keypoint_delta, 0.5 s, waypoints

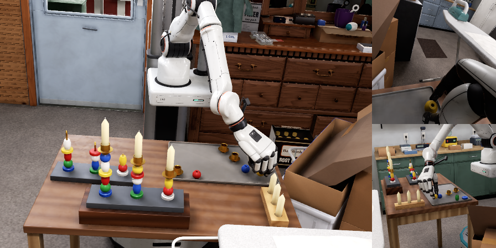R 340 828 1321, 17 97 18, 78 -2 -63, 11, tips 22 43 176, 22 88 178, 9 62 98, -14 57 88, -30 57 79. Camera 874, 4 45 89, 100 -8 0

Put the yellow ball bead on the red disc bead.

R386468486507499493490500506t501511498i501490497m500500492r499502492l500502494
